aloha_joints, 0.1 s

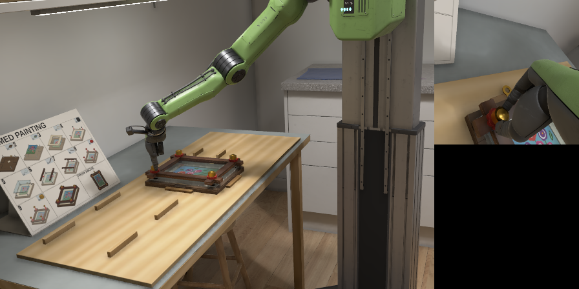R joints 23 37 39 -83 111, 352 -604 80, -3 1 -100, -68 -73 1, 8, tips 14 30 124, 15 62 125, 7 45 63, -10 43 55. Torso joints 887. Base. Camera 1536 530 648, -77 -56 -30, -57 82 -7
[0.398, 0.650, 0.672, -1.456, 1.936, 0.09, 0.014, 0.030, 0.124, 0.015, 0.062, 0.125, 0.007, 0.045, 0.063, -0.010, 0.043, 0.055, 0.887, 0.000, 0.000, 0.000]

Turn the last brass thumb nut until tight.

[0.281, 0.671, 0.838, -1.380, 1.594, 0.09, 0.012, 0.029, 0.124, 0.015, 0.064, 0.125, 0.007, 0.045, 0.063, -0.010, 0.043, 0.055, 0.887, 0.000, 0.000, -0.001]
